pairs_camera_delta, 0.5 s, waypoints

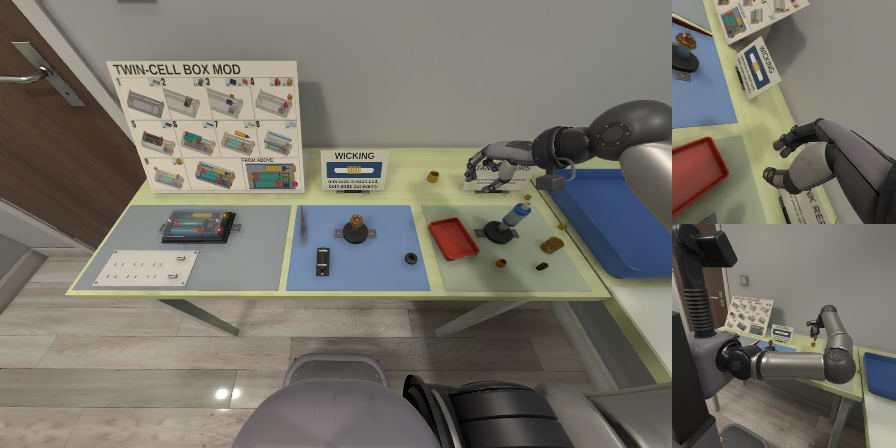R 300 -87 469, -2 54 84, -49 -74 46, 24, tips 13 21 104, 20 58 105, 5 57 105, -8 34 55. Base. Camera 457, 0 -58 -82

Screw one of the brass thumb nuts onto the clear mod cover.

position x=-1 y=+0 z=-2 rotation rx=+0.1 ry=+0.1 rz=+0.0 grip=+1 thumb thumb_x=+0 thumb_y=+0 thumb_z=+0 index index_x=+0 index_y=+0 index_z=+0 middle middle_x=+0 middle_y=+0 middle_z=+0 ring ring_x=+0 ring_y=+0 ring_z=+0 | base forward=+5 left=-17 turn_left=+0.0
